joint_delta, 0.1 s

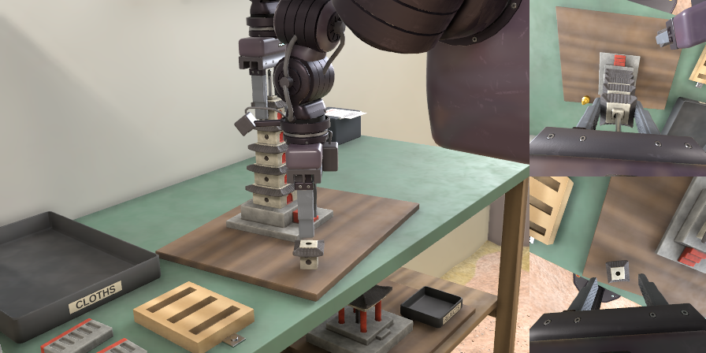R joints 103 -3 -112 100 -66 9 151, 357 77 909, 0 0 -100, 67 -74 0, 67. L joints 125 -1 -128 80 -58 40 7, 527 -6 1039, 0 0 -100, -28 96 0, 51. Torso joints 745. Base. Camera -252 654 1249, 74 -60 -31, -64 -76 -5

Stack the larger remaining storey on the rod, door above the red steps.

R497499498497501499498500 L499499499499500500499495 B500500500
